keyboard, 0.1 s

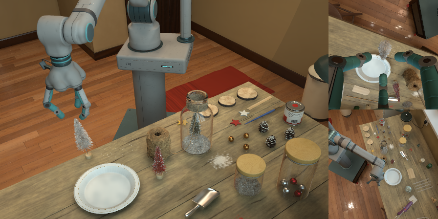R -326 670 921, 0 100 0, 92 0 40, 61, tips 0 -40 179, 35 20 179, -35 20 179. Camera 889, -2 59 81, 100 4 0

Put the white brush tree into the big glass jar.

> f5 x20 thumb 0 4 0 index -4 -2 0 middle 4 -2 0
